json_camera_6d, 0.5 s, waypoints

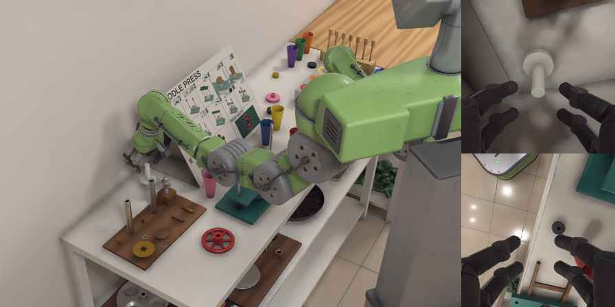R 294 -60 1808, -2 79 62, -97 -17 19, 39, tips 18 -28 146, 18 28 146, -18 28 147, -18 -27 147. L -262 24 1809, -23 61 76, -73 42 -55, 48, tips 18 32 146, 18 -32 146, -18 -32 146, -18 32 147. Base. Camera 1216, 1 -79 -62
{"right": {"position": [0.294, -0.060, 1.808], "rotation": [-0.257, 0.591, -0.764, -0.966, -0.172, 0.192], "gripper": 0.039, "thumb": [0.018, -0.028, 0.146], "index": [0.018, 0.028, 0.146], "middle": [-0.018, 0.028, 0.147], "ring": [-0.018, -0.027, 0.147]}, "left": {"position": [-0.262, 0.024, 1.809], "rotation": [0.649, 0.678, -0.346, -0.726, 0.415, -0.548], "gripper": 0.048, "thumb": [0.018, 0.032, 0.146], "index": [0.018, -0.032, 0.146], "middle": [-0.018, -0.032, 0.146], "ring": [-0.018, 0.032, 0.147]}, "base": [0.000, 0.000, 0.000]}

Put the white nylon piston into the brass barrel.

{"right": {"position": [0.294, -0.060, 1.808], "rotation": [-0.257, 0.592, -0.764, -0.966, -0.172, 0.192], "gripper": 0.039, "thumb": [0.018, -0.028, 0.147], "index": [0.018, 0.028, 0.147], "middle": [-0.018, 0.028, 0.147], "ring": [-0.018, -0.028, 0.147]}, "left": {"position": [-0.262, 0.024, 1.809], "rotation": [0.649, 0.678, -0.345, -0.726, 0.415, -0.548], "gripper": 0.032, "thumb": [0.018, 0.024, 0.146], "index": [0.018, -0.023, 0.146], "middle": [-0.018, -0.023, 0.146], "ring": [-0.018, 0.023, 0.147]}, "base": [0.000, 0.000, 0.000]}
